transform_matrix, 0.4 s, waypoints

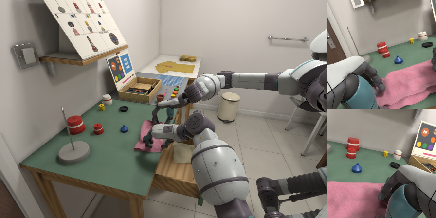R 798 -76 827, 22 24 -95, 93 -35 13, 36, tips 21 30 153, 30 86 154, 5 87 154. L 765 100 832, 28 -25 -93, -96 -16 -24, 36, tips 22 -29 153, 30 -86 154, 6 -86 155. Base. Camera 611 691 1359, 19 -85 -49, -97 -24 3
right matrix: 0.302 0.928 0.219 0.798 0.906 -0.351 0.237 -0.076 0.296 0.127 -0.947 0.827; gripper: 0.036; thumb: 0.021 0.030 0.153; index: 0.030 0.086 0.154; middle: 0.005 0.087 0.154
left matrix: 0.084 -0.957 0.277 0.765 -0.954 -0.157 -0.254 0.100 0.286 -0.243 -0.927 0.832; gripper: 0.036; thumb: 0.022 -0.029 0.153; index: 0.030 -0.086 0.154; middle: 0.006 -0.086 0.155
base: 0.000 0.000 0.000

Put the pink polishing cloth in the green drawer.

right matrix: 0.254 0.962 0.100 0.767 0.949 -0.268 0.168 -0.095 0.188 0.052 -0.981 0.830; gripper: 0.039; thumb: 0.021 0.029 0.153; index: 0.030 0.088 0.154; middle: 0.005 0.088 0.154
left matrix: 0.081 -0.951 0.300 0.742 -0.959 -0.156 -0.237 0.102 0.273 -0.268 -0.924 0.844; gripper: 0.037; thumb: 0.022 -0.030 0.153; middle: 0.005 -0.086 0.155
